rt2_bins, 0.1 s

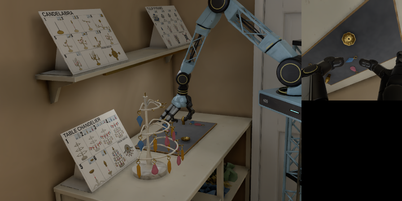R 437 -514 128, 3 -14 -99, 100 9 2, 40, tips 0 -33 158, 30 125 157, 0 30 160, -30 125 157. Base. Camera 1190 1319 788, -29 -92 -26, -95 31 -5

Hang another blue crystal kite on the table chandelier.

0 128 113 115 125 127 109 189 128 128 128 128 128 128 128 128 128 128 128 128 128 128 128
